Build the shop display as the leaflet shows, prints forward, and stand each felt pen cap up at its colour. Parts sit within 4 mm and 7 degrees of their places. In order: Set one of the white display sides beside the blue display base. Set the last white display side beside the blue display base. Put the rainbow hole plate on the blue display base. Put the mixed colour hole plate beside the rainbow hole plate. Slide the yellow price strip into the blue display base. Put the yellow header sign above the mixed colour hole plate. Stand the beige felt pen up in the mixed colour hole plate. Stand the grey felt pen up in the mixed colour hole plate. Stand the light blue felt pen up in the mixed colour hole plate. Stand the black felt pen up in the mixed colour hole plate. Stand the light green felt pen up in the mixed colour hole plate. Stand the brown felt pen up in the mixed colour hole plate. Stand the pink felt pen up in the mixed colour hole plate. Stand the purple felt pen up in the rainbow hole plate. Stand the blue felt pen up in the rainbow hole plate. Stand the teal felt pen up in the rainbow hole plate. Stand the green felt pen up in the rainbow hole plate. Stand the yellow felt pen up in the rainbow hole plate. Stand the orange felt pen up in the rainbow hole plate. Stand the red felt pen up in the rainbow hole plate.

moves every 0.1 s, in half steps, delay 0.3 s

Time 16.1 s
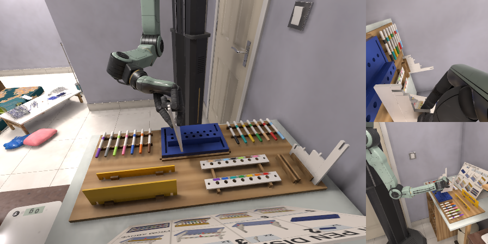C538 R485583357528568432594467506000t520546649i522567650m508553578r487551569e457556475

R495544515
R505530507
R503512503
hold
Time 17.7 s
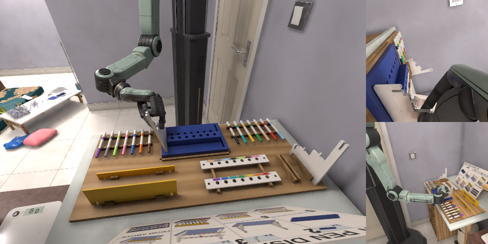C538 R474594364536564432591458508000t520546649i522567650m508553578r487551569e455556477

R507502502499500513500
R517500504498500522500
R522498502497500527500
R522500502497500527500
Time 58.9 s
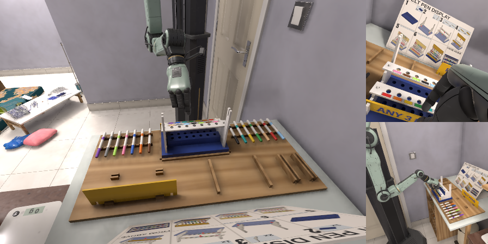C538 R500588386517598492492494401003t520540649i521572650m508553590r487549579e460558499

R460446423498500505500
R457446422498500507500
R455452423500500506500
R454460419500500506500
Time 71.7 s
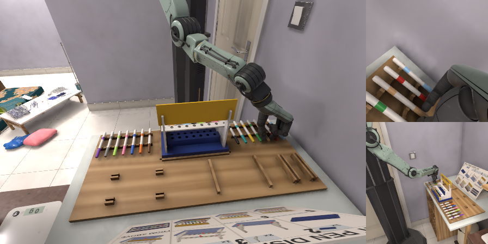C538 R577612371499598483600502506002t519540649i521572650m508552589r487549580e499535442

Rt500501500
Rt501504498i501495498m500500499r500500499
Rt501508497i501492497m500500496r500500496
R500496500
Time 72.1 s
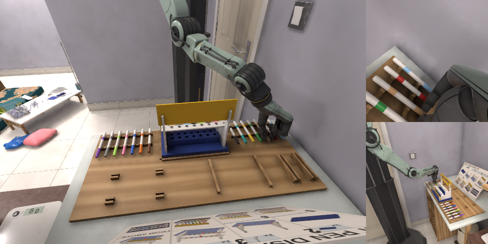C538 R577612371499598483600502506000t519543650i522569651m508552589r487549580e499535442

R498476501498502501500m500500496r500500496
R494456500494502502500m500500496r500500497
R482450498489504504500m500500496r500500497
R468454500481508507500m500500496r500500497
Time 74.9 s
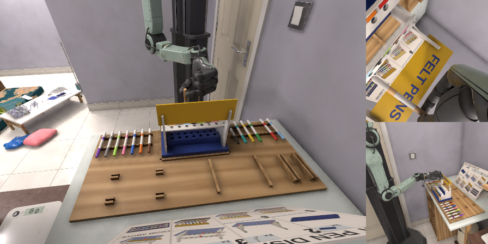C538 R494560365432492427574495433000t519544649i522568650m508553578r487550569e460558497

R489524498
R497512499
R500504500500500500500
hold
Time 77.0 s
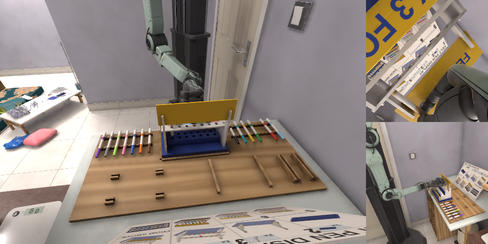C538 R488577363431482430572490431000t519544649i522568650m508553578r487550569e462558493

R500504500t500499499
Ri500501500
Rt500497500i499503500
R501498504
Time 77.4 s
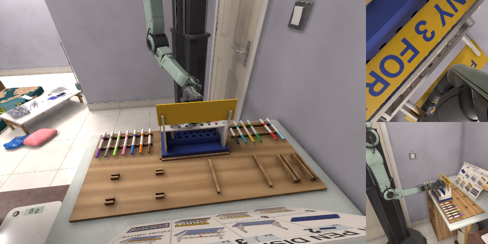C538 R488581363431482430572490431000t519542649i521570650m508553577r487550569e463558492

R512492515502500499500t500499500m500500501r500500501
R522484524506502498500m500501504r500499505
R519476521511506496500m500500505r500499507
R507474512519506495500i500499500r500499507
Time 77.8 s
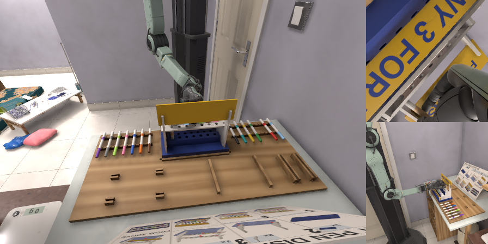C538 R489580365430483430572491431004t519540649i521572650m508553578r487550569e462558493

R497476503527506492500i500499500m500500503r500499505
R492476497528504489500m500498505r500499504
R487476494528502489500m500498505
R483476494529502491500m500499505
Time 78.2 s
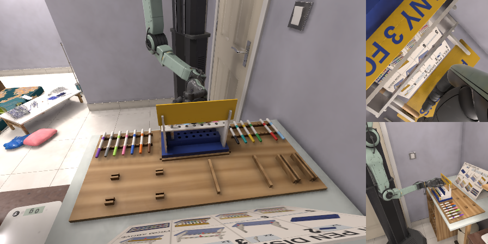C538 R491576368428493432569496428003t519540648i521573650m508553582r487549577e460558496

R478478493529502491500
R474482495528500489500
R472486494530500489500m499501501
R467488493532498488500
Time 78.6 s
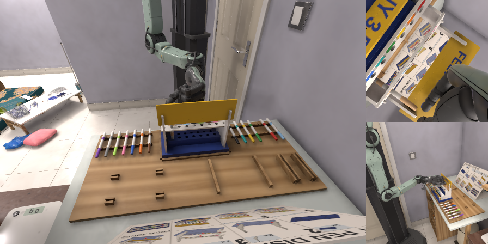C538 R488572367426513434567508427002t519540648i521572650m508552588r487548580e460558496

R465490492534496487500
R460490492535496486500
R456492491535494486500
R451492491533492485500
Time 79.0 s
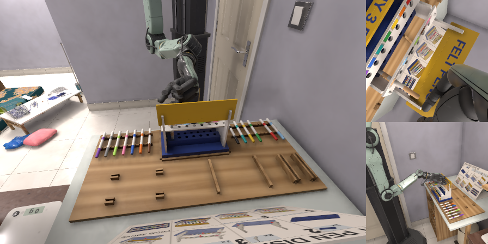C538 R481570366429534438569519430003t519540648i521572650m508553589r487548580e462558494

R450496491533490485500
R447498490532488483500
R446504487532486483500
R445510485530486484500
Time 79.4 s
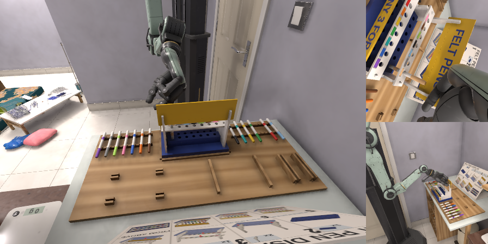C538 R472569364437556446576528441003t519540648i521572650m507553589r487548580e464558485

R445518480530484482500
R445524478529484480500
R441528480527482481500
R441534480526482479500
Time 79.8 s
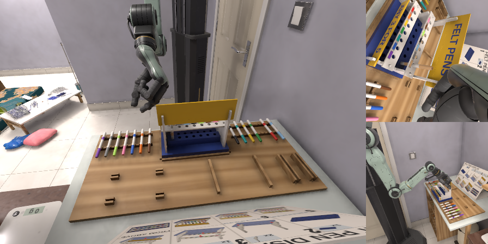C538 R460571361451574454585530457003t519540648i521572650m507553589r487548580e461555471

R442540477524482478500
R444544477522480479500
R450546481518482480500
R452544482514484482500
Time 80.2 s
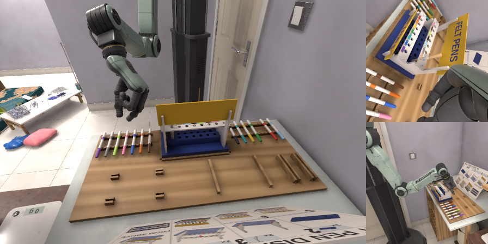C538 R448579357469589465594523476003t519540648i521572650m507553589r487548580e452550456

R456542485513484482500
R461538487511486485500
R464536490509488486500
R468534495508490486500
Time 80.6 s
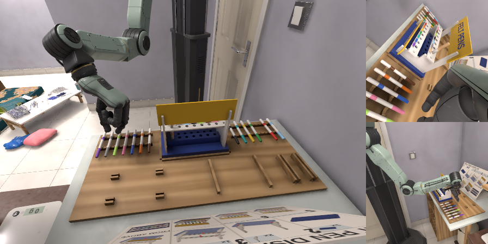C538 R438589353488596474599511492003t519540648i521572650m507553589r487548580e442543443

R471536498506490489500
R476538499505492490500
R484538502503494492500
R493536503
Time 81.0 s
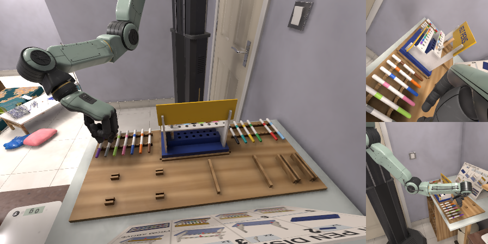C538 R431598352501598481600500502003t519540648i521572650m507553589r487548580e434534434

R499522503
hold
hold
R498504501
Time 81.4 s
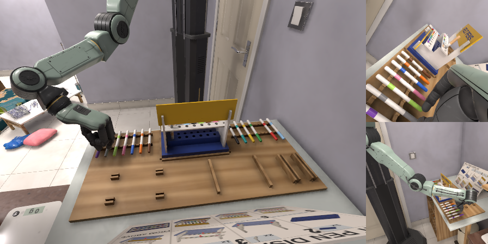C538 R428606352506598483600495506003t519540648i521572650m507553589r487548580e431529429

R498510501501498502500
R500516500
R502520499
R500520500
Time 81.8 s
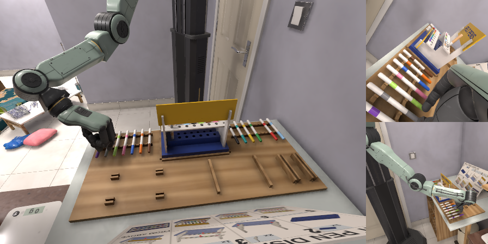C538 R428607352506598483600495506003t519540648i521572650m507553589r487548580e431529429

R500518500
R500512500
R500506500
hold
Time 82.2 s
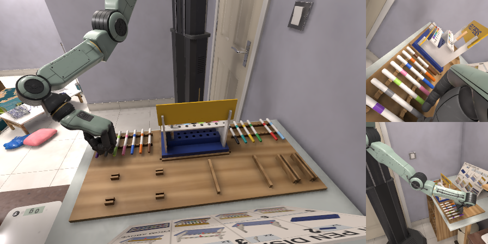C538 R428611352505598484600496506003t519540648i521572650m507553589r487548580e430526427

hold
Rt500501500i500498500
Rt501504500i501495500
hold
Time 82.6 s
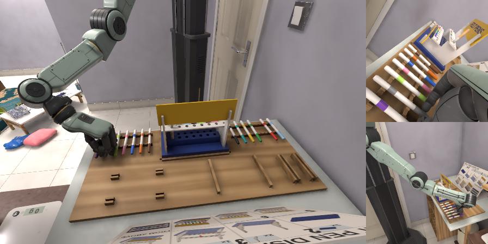C538 R428612352505598483600496506003t519540648i521572650m507553589r487548580e430526427

Rt500504500i500495500
Rt500502499i500497499
Rt501505498i501494497m501500497r500500497
R500498500t501506498m501500496r500500496
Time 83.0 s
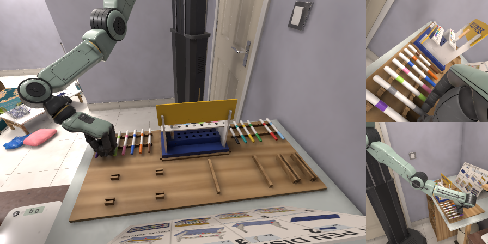C538 R428612352505598483600496506000t519543649i522569651m507553589r487548580e430526427

R500482500t501507498i501493498
R502466499500502500500m500500496r500500496
R507458497497504503500m500500496
R514456497494504507500m500500496r500500497
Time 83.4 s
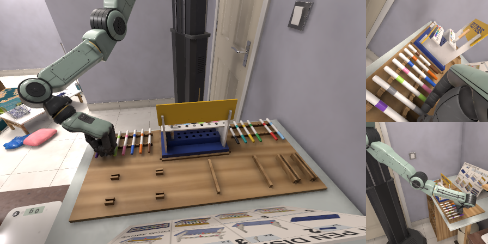C538 R428612352505598484600496506000t520543648i522568650m508553586r487548577e430527428

R521460498493506509500m500500496r500501497
R528466500491510510500
R532468505489510511500m500500497r500501498
R535466508488510513500r500501498
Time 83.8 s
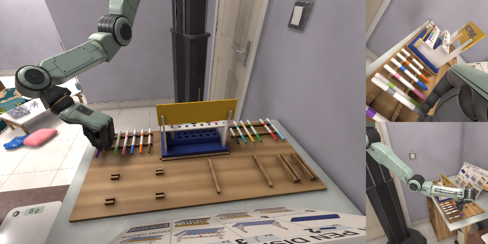C538 R430602351501598480600500504000t520543648i522568650m508553582r487548573e435535435

R538464511486512514500
R543462511484514515500
R544458515482514515500
R547456516480516516500
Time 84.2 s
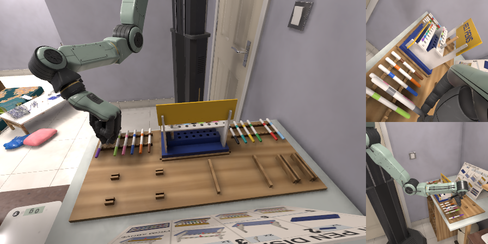C538 R437595352490595472599509495000t520543648i522568650m508553579r487550570e444544446

R552454519479518519500
R557452519476518520500
R557452521475518518500
R556452523474518516500
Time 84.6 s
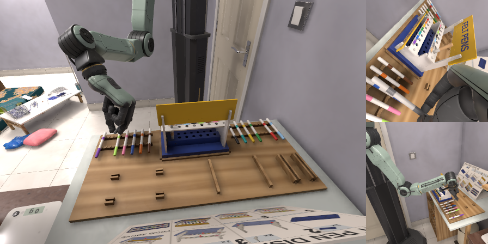C538 R446585355475589461596519481000t520543648i522568650m508553578r487550569e453552459

R556456523472516517500
R555462522470516518500
R556466517470516516500
R556470513469514514500
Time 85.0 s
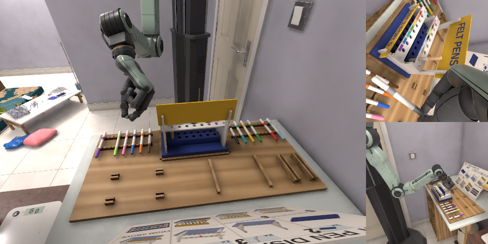C538 R458574359457575450589527464000t520543648i522568650m508553578r487550569e461556474

R556476511469512514500
R552482508467510515500
R550484507466508513500
R548488507466508513500
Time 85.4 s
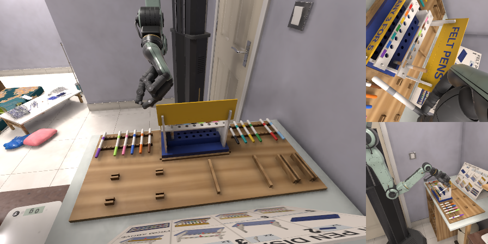C538 R471565363441554440580526445000t520543648i522568650m508553578r487550569e463558487

R545490506466506511500
R541492506466504511500
R536496505468502510500
R534498504468502510500
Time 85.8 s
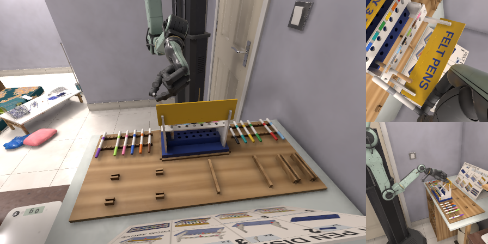C538 R480561364433535434574520436000t520543648i522568650m508553578r487550569e462558494

R529498502469502510500
R524500501471500509500
R519500499471500509500
R516502498471500509500
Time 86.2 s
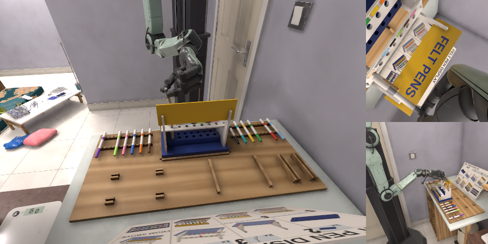C538 R488559365430513430571508430000t520543648i522568650m508553578r487550569e460558496

R515506499473500508500
R515512499476500509500
R512520498481498507500
R508526499490498502500
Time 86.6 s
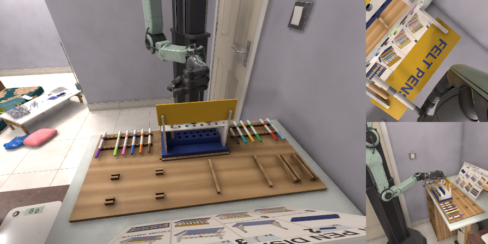C538 R492558364430494429571497430000t520543648i522568650m508553578r487550569e460558496

R503518501496500501500
hold
R498500501500500500500
hold
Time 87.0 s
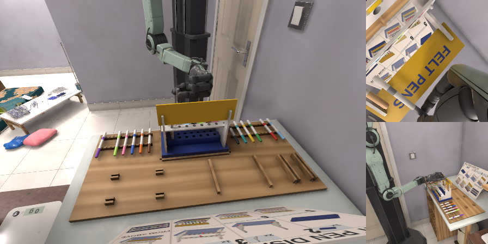C538 R495563364431483430572491431000t520543648i522568650m508553578r487550569e462558494

hold
R500506500
R502512499501500502500
R502514499
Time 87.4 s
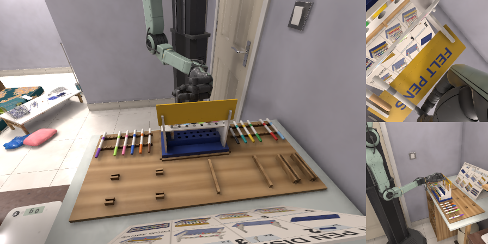C538 R495563364431483430572492431000t520543648i522568650m508553578r487550569e461558494

R500512500
R500510500
R500508500
hold
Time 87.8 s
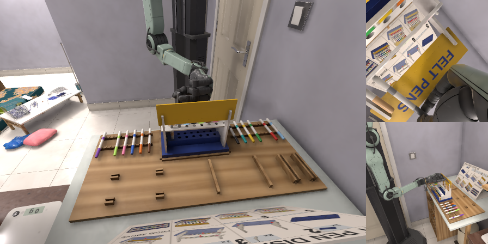C538 R495565364431482430572492431000t520543648i522568650m508553578r487550569e462558494

R500502500
hold
hold
R500526500
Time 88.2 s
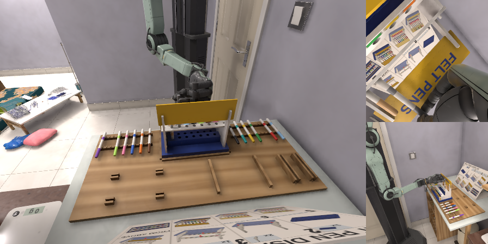C538 R495567364431482430572492431000t520543648i522568650m508553578r487550569e462558493

R500552500502502499500
R500556500
R500546500500500500500t500505499i501495499r500501500
R500536500t500502500i500498500r500501500
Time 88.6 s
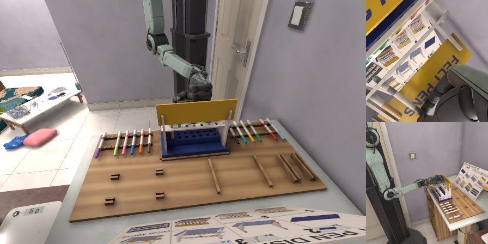C538 R495574364430483431571493430000t520543648i522568650m508553578r487550569e463558492

R500524500t500499500i500501500r500499500
R500510500r500499500
R500502500t500499499i500501499
Rt500499500i500501500
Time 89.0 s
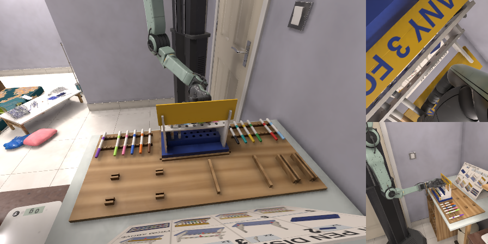C538 R495580364430483430571492430000t519542649i522568651m508553578r487551569e465558490

Rt500498500i499502500
Ri500502500
R512496510502500499500i500502500m500500502r500499503
R531490525t501501500m500501505r500499506
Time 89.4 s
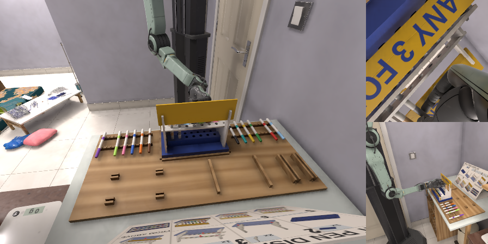C538 R495581364430483430571493430002t519541648i521570650m508553578r487550569e465558490

R556490528511496496500t500501500m500500505r500499507
R576498525525492493500r500500506
R581506516531490490500m499500503r500500504
R580510508534488487500r500500503
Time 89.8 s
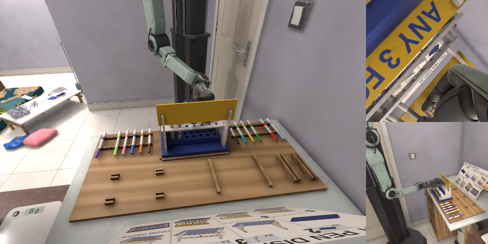C538 R502580368431487429572494431003t519540648i522572650m508553582r487549575e464558491

R577510505535486486500m500500503
R575510506535486486500m500500503
R572510504534488487500
R572510503534486487500m500500502
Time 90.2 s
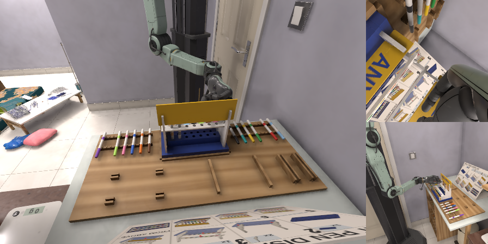C538 R520582371437511423578505437003t519540648i522572650m508553586r487549579e467558489

R569512501535486486500m500500502
R568512498535486486500
R569512495535484485500m500499501
R567514496535484485500
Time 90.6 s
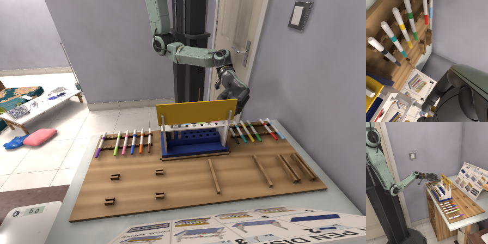C538 R538586372449539424585513449003t519540648i522572650m508553589r487549579e474557484

R567514496533484485500
R564514495533484485500
R562512493535484485500
R562512493535484485500
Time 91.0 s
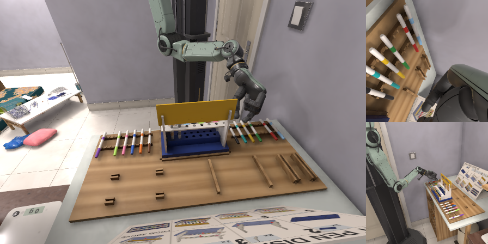C538 R554590371463562431592515464002t519540648i522572650m508552590r487549579e482555477

R560514494533484485500
R558514495533482485500
R558514495533482485500
R556514496532482483500
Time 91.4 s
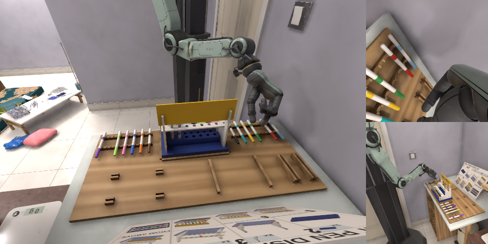C538 R567594371476578443596513477002t519540648i522572650m508552590r487549580e490550466

R554516494532484483500
R552516497533484485500
R549516498531484486500
R543520501528486485500
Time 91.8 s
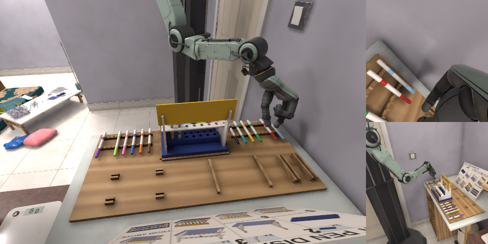C538 R581597371492592461600506493002t519540648i522572650m508552590r487549580e497543455

R533526502523490487500
R518534502514494492500
R505534502507498497500
R498520501504500499500
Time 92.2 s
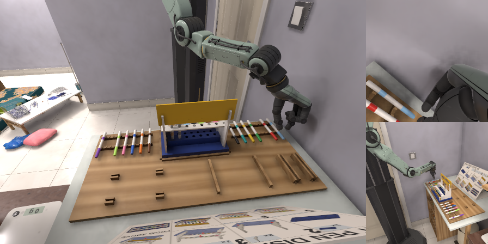C538 R591602372504598480600497504002t519540648i522572650m508552590r487549580e504533443

hold
hold
hold
hold
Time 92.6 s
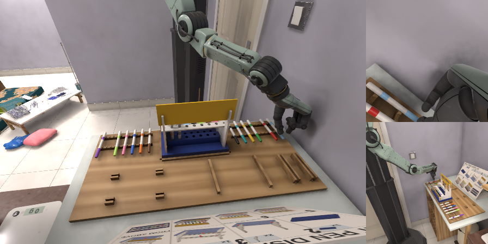C538 R592606372506598483600495506002t519540648i522572650m508552590r487549580e506530440

R501514502
R501528502
R501528502
R498520501
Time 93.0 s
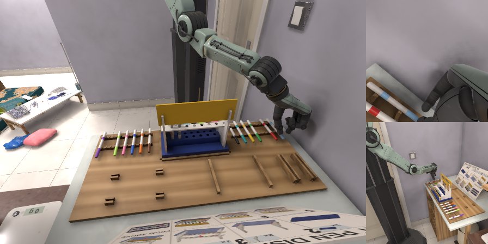C538 R592607372506598483600495505002t519540648i522572650m508552590r487549580e506530440

R498512501
R500506500
hold
hold
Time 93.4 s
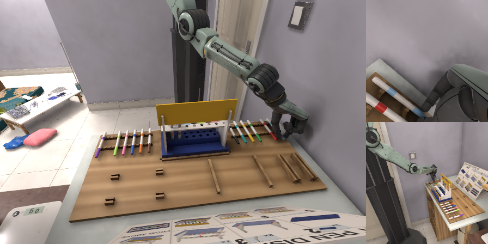C538 R592612373506598483600495505002t519540648i522572650m508552590r487549580e507529438

Rt500501500i500498500
Rt500504500i500495500
Ri500495500
Rt500504500i500494500
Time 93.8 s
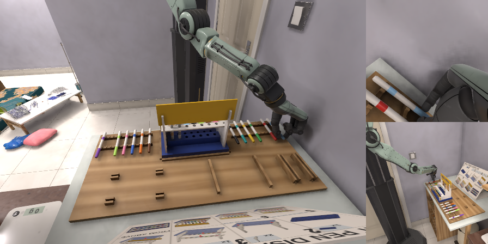C538 R592612373506598483600495505002t519541648i522571650m508552590r487549580e507528438

Rt501502499i501497499
Rt501506498i501493497m500500497r500500497
R500496500m500500496r500500496
R500480500t500508498i501493498
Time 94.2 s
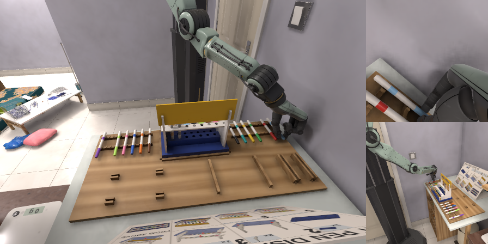C538 R592612373506598483600495505000t519542649i521568651m508552589r487549580e507528438

R497462499498500501500m500500496r500500497
R486456497493502503500m500500496r500500497
R477458496488506507500i501492498m500500496r500500497
R469464497482508509500m500500496r500500497
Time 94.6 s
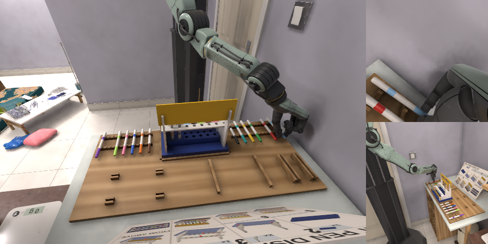C538 R592608372505598483600495505000t519543648i522568651m508552585r487549575e506530440

R458468497476512511500t501507498m500500496r500501497
R450470498473514513500
R446468499471516513500m500501498r500501498
R444466500469518514500
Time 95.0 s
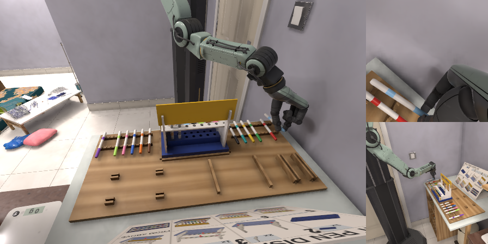C538 R585600371498595470600501499000t519543649i522567651m508552580r487549571e500539449

R442466501469518514500
R441468501470516516500
R439468504470516516500
R439468504467518515500
